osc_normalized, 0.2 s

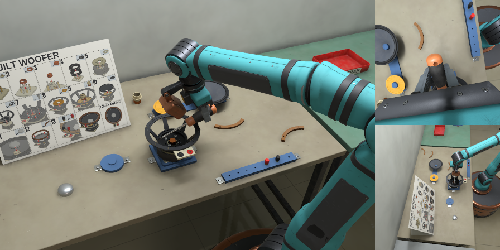R 419 164 141, 5 -31 -95, -99 -15 0, 33. Camera -450 467 901, 72 -21 -66, -25 -97 3

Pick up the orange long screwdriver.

[0.000, 0.000, 0.000, 0.000, 0.000, 0.000, 1.00]
